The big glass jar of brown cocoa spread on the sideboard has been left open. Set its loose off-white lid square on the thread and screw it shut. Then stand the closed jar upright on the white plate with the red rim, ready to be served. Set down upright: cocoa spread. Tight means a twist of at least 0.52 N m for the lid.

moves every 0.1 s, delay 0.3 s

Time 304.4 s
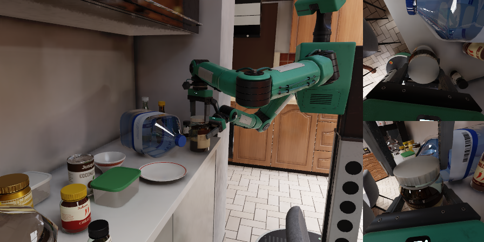C513 R518579540432530433430501572091e615588644 L519563543500600500446500584077e555521458

L500501501499556500500
L500501501499555501500
L500501501499555501500
L500501501500555501500
R501499500 L500501502500556501500
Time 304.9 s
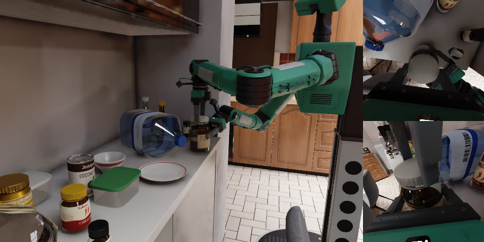C513 R518579540432530434431501572091e615588644 L519563542500600500543500590077e555519458

L500501502500555502500e499496501
L500501502500556502500
L500501502501555501500
L500501502501555501500
L501501502501555501500
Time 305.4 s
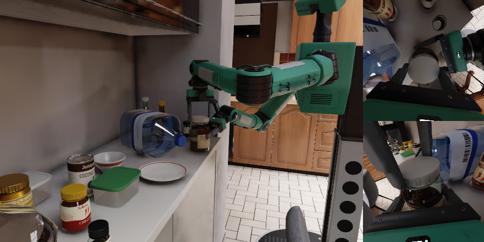C513 R518579540431530434431500572091e615588644 L519564542500600500600500510077e555518458

L501501503501555501500
L501501503501549501500
L502501503501543501500e500498500
L502501502502537501500
L502501502502532500500
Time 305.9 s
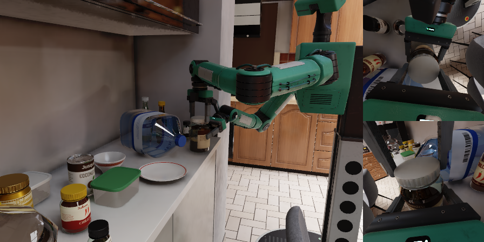C513 R518579540432530434431500572091e615588644 L518564542500600500561500421077e555518458

L502501502501526500500
L502500502501523500500
L502500502502520500500
L502500502502517500500
L502500502501512500500
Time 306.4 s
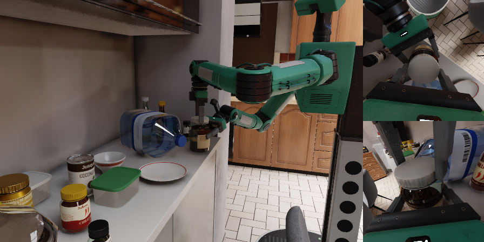C513 R518579540431531435431500573091e615588644 L518564542499600500508500400077e555517458

hold
hold
hold
R501499499499497500519
hold
hold
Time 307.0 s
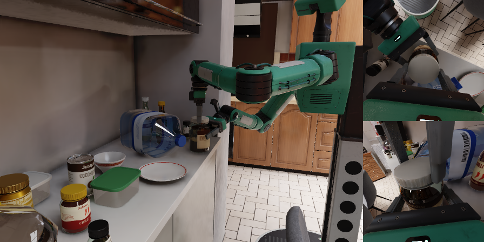C513 R518579540430531436432500574091e616589643 L518564542499600500491499400077e554517458

R502499501
R505498504
R511498509501499499500
R518498516 L501496501
R525497521501498499500 L501490501
